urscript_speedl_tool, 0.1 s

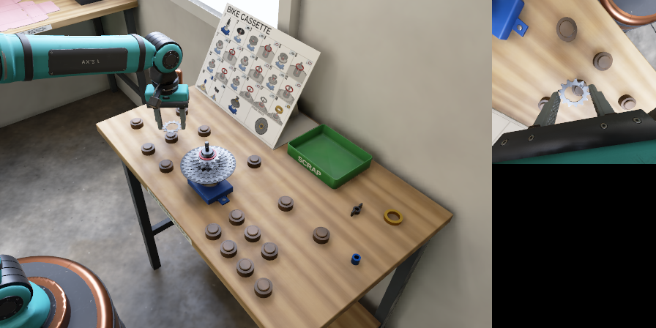R -209 718 926, 0 100 0, -100 0 -3, 55. Base. Camera 789, 0 69 73, 100 0 0

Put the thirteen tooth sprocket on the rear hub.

speedl(in_tool([0.158, -0.095, -0.125, 0.00, 0.00, 0.00]), a=5)
rq_move(151)
set_base([0.000, 0.000, 0.00])
